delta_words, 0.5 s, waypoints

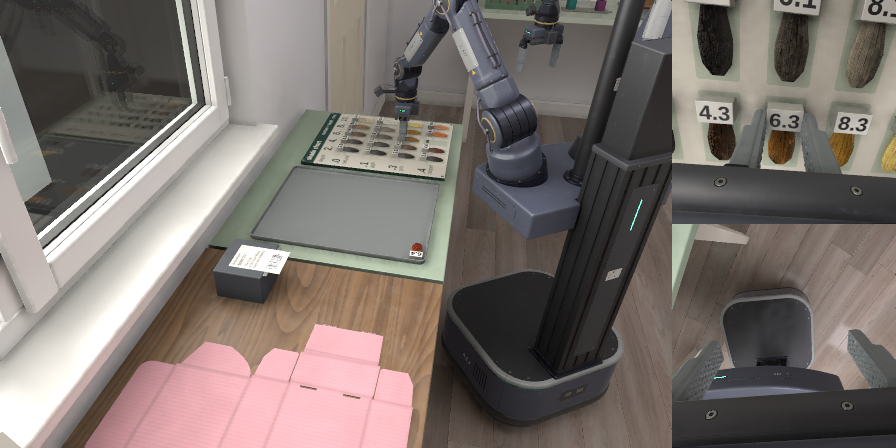R 627 574 1680, 0 100 0, 94 0 35, 110. L 217 784 1624, 1 100 0, 24 0 97, 29. Base. Camera 815, 0 58 82, 100 0 0

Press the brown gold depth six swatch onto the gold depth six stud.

R right 0 tipaway 0 L right 1 down 6 tipaway 1 tipright 1 close 10 B500500500
